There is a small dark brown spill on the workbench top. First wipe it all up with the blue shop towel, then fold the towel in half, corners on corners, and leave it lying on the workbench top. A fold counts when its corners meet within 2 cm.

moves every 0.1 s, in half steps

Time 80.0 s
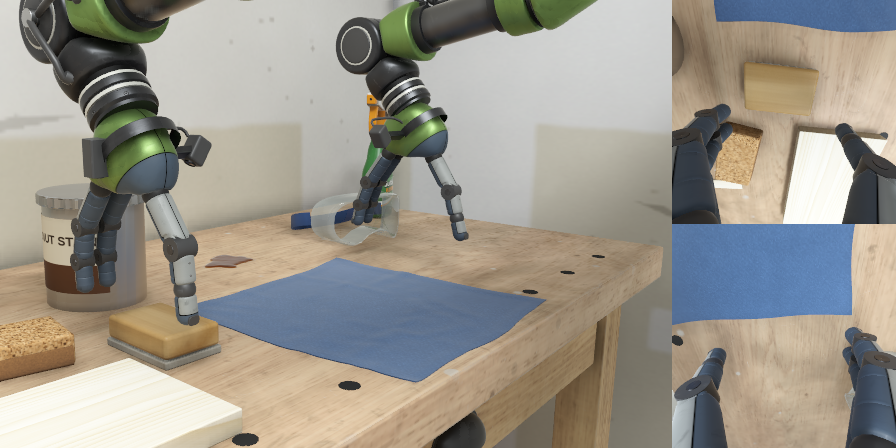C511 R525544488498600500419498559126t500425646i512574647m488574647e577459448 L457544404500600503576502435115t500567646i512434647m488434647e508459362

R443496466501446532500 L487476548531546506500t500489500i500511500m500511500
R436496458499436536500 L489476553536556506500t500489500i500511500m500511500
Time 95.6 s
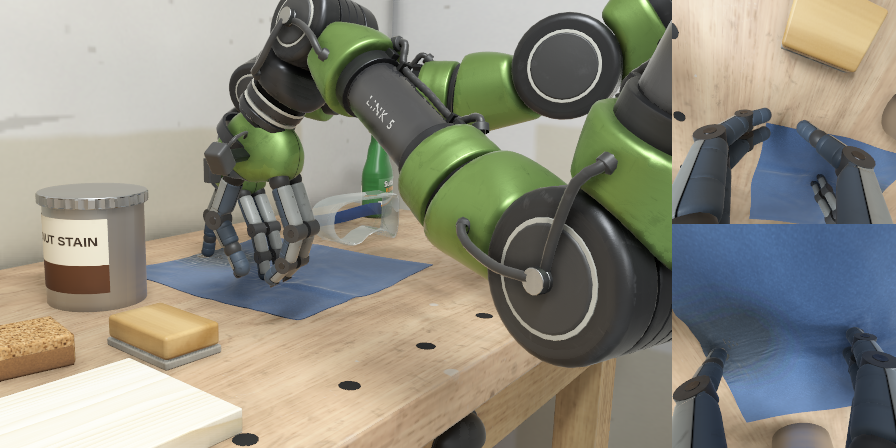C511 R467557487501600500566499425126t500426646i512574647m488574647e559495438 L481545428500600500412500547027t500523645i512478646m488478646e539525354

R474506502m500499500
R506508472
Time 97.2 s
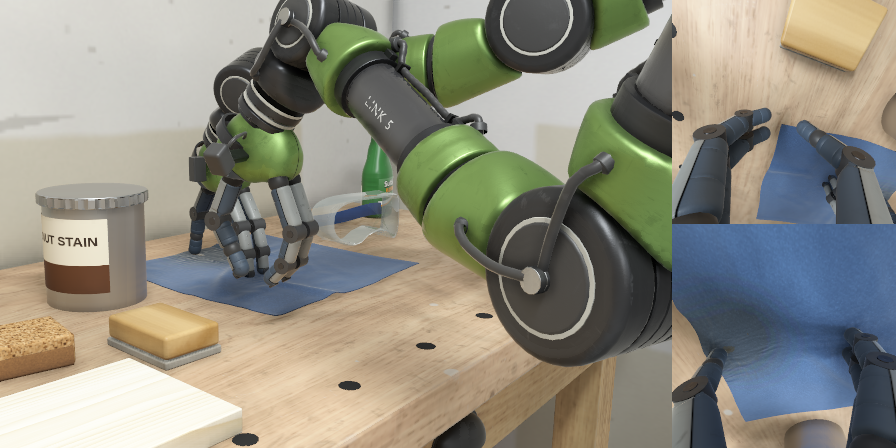C511 R463557489501600500566499425124t500428645i512570647m488570647e552484441 L481545429500600500412500548027t500523645i512478646m488478646e539525354

R513458498t500512500i500488500m500488500 L504502509
R525434500498502499500t500513500i500488500m500489500 L508502511
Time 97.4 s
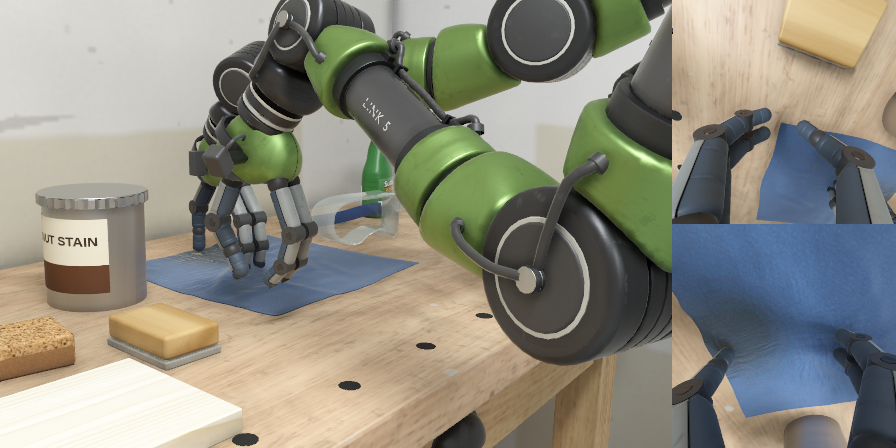C511 R464554489501600499566499425107t500437645i512561647m488562647e553486441 L481545430500600500412500548027t500523645i512478646m488478646e539525354

R553432499500504500500t500513500i500488500m500488500 L509500512500502500500
R587452500500506500500t500512500i500488500m500488500 L510502515500504500500
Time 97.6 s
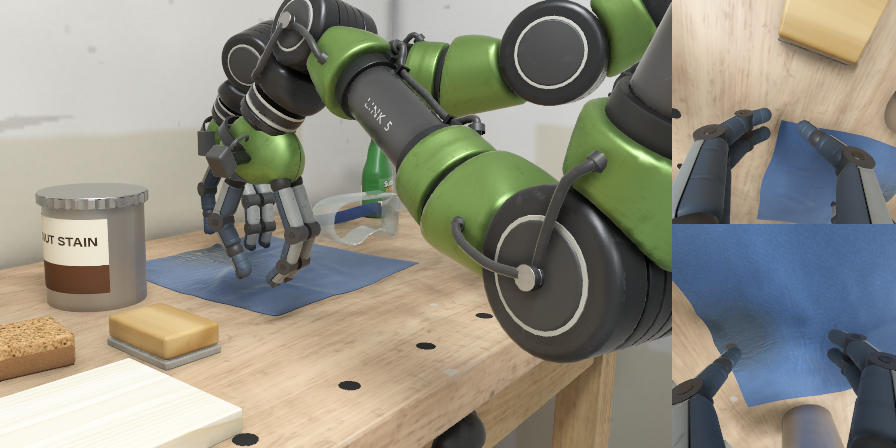C511 R468548489501600499565499424091t500445645i512553647m488554647e557492440 L482546431500600500413500549027t500523645i512478646m488478646e539525355

R612478500500506500500t500512500i500488500m500488500 L509502516
R626494503500508500500t500513500i500488500m500488500 L510504519500504500500
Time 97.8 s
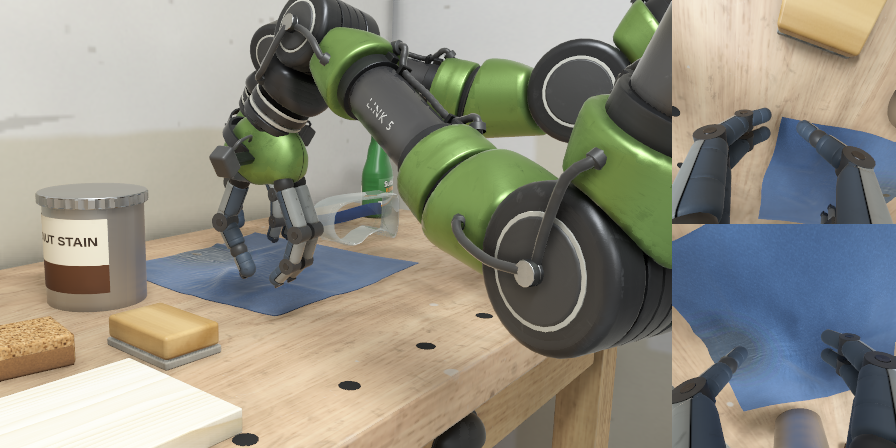C511 R478546490500600500564499423077t500452645i512546647m488547647e564501439 L483546432500600500413501550027t500523645i512478646m488478646e539525356

R630502505500508500500t500512500i500488500m500488500 L511504522500504500500
R632504504500508500500t500512500i500488500m500488500 L512506525500504500500
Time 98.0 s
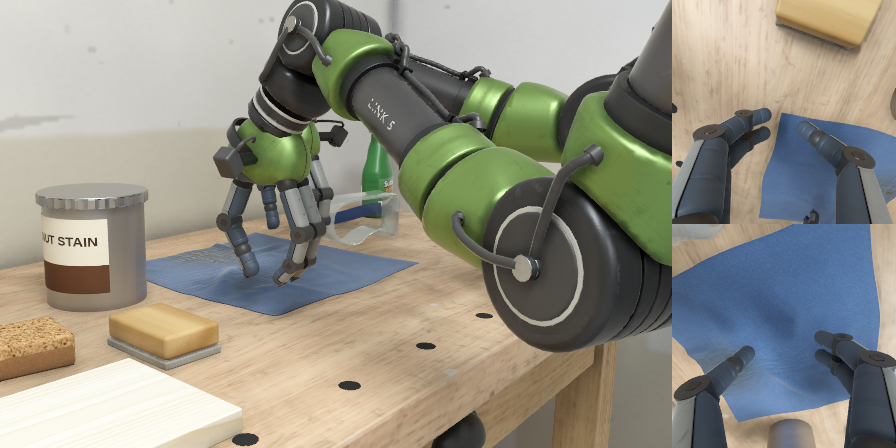C511 R486546490500600500562500422065t500459645i512541647m488542647e572509437 L483546434500600500414501550027t500523645i512478646m488478646e539524357

R632506504500508500500t500512500i500488500m500488500 L511506522500504500500
R631506503500510500500t500512500i500488500m500488500 L510504519502504501500
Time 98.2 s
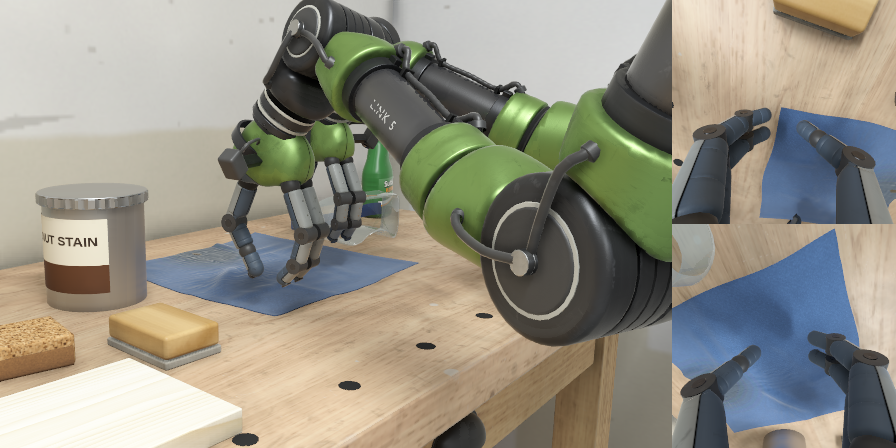C511 R497546490500600500561500420051t500466645i512534647m488535647e580515435 L484547436501600500414501552027t500523645i512478646m488478646e539524358

R628506504501510498500t500511500i500488500m500488500 L507504516
R622504503499508497500t500506499i500495499m500495499 L507502513
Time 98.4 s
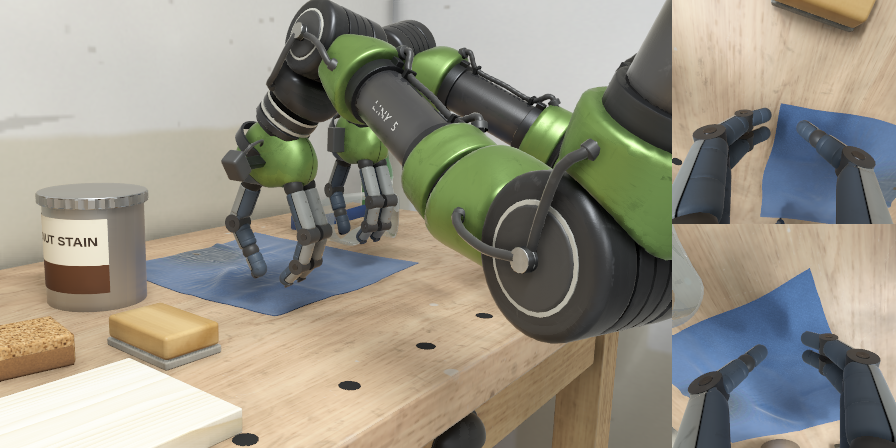C511 R510547491499600500558500418034t500474645i512525647m488526647e587520433 L485547438500600500415500552027t500523645i512478646m488478646e539524358

R604504502499506497500t500518494i500486496m500485496 L506502510500502500500
R580502500500504500500t500502500i500498500m500498500 L506502510
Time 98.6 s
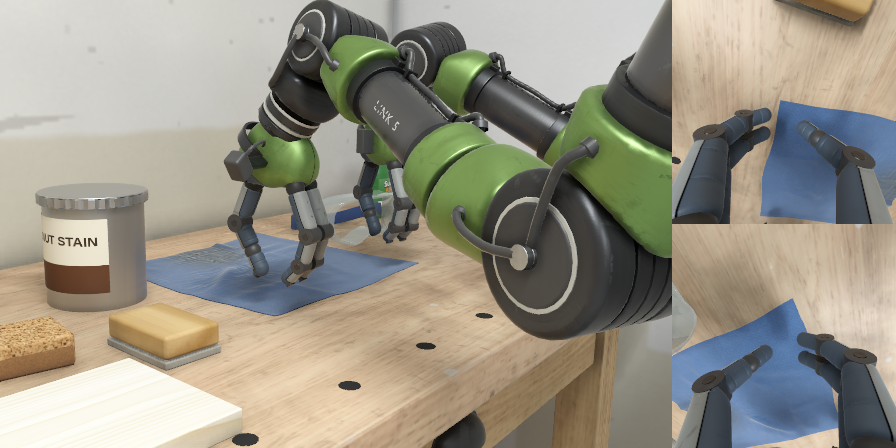C511 R519548491500600500556500417020t500483643i512520645m488520645e593524431 L485548439500600500415500553027t500523645i512478646m488478646e539523359

R553502499500504500500t500510497i500491498m500491498 L505502507500502500500
Rt500494503i500503502m500503502 L503502504500502500500
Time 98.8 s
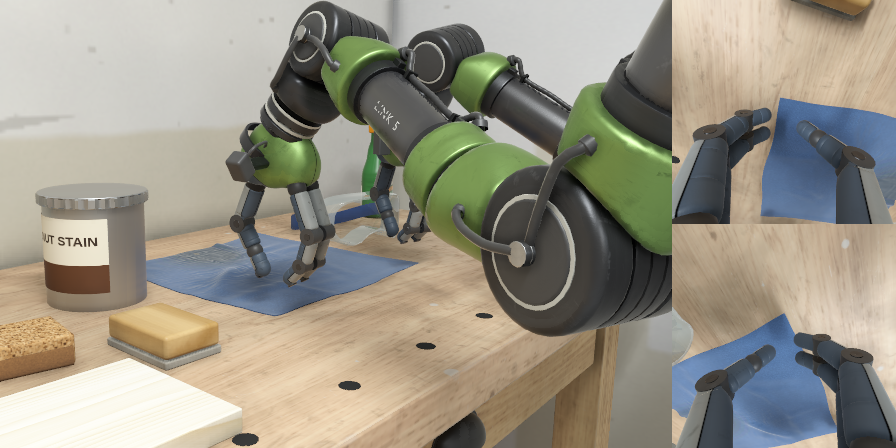C511 R523548491499600500555500417017t500484643i512518645m488518645e597526430 L486548440500600500415500553027t500523645i512478646m488478646e539523359

hold
hold
